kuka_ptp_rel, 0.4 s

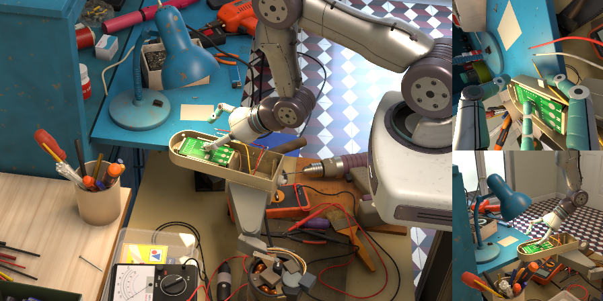R joints 22 73 127 -67 -148, 443 -152 35, 68 -27 -68, -34 70 -62, 55, tips 0 -35 123, 30 17 123, -29 17 122. Torso joints 686. Camera 310 1024 1103, 7 -73 -68, -99 -13 4

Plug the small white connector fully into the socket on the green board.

PTP_REL {A1 0.03, A2 1.13, A3 -1.27, A4 -1.49, A5 1.23}
GRIP(60.5)
SET_thumb({thumb_x 0.0, thumb_y -6.4, thumb_z 2.1})
SET_index({index_x 11.4, index_y 5.6, index_z 2.2})
SET_middle({middle_x -8.8, middle_y 6.0, middle_z 2.2})
